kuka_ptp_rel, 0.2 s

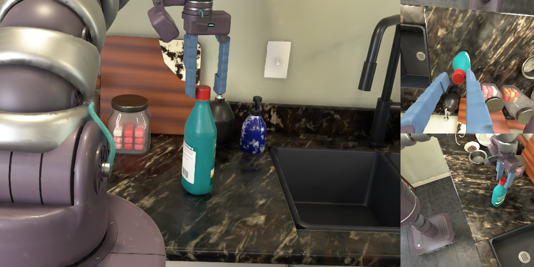R joints 4 24 8 3 -5 31 -33, 700 -192 258, 0 -1 -100, -24 97 -1, 52. Torso joints 415. Camera -445 -146 654, 91 -6 -40, -3 -100 6

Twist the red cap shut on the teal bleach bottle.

PTP_REL {A1 4.43, A2 -0.79, A3 -2.50, A4 1.46, A5 1.49, A6 -1.00, A7 -19.33}
